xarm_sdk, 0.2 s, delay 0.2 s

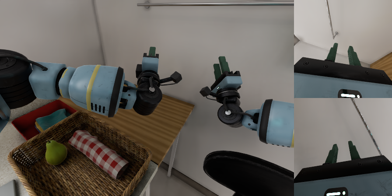R 698 -176 1213, 84 12 53, -52 -7 85, 33. L 654 80 1245, 95 7 30, 29 7 -95, 32. Base. Head 10 35. Camera 168 15 1392, 81 14 -57, 17 -99 0
right.set_servo_cartesian([698.3, -175.7, 1213.4, 58.2, 0.3, 98.2])
right.set_gripper_position(254)
left.set_servo_cartesian([654.1, 79.9, 1245.0, -72.7, 2.5, -85.3])
left.set_gripper_position(250)
base.move(0.0, 0.0, 0.0)
head.move(9.9, 35.0)

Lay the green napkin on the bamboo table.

right.set_servo_cartesian([698.3, -175.5, 1213.3, 58.2, 0.3, 98.3])
left.set_servo_cartesian([675.0, 42.9, 1248.6, -62.2, 0.0, -82.2])
head.move(9.8, 34.8)
